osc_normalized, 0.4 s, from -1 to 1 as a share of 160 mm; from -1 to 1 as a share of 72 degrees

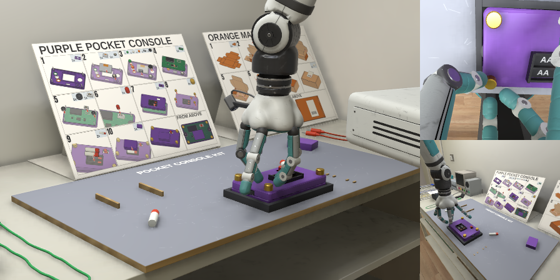R 330 238 72, 0 0 -100, -59 -81 0, 22, tips 0 -19 146, 106 -34 135, 11 16 146, -11 15 147, -105 -34 135. Base. Camera -617 859 424, 86 -45 -25, -46 -89 2

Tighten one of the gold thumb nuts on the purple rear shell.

[-0.001, 0.001, 0.061, 0.000, 0.000, 0.000, 0.72, 0.000, 0.000, 0.000, -0.006, 0.001, 0.005, 0.000, 0.000, 0.000, 0.000, 0.000, 0.000, -0.020, -0.006, -0.021, 0.000, 0.000, 0.000]
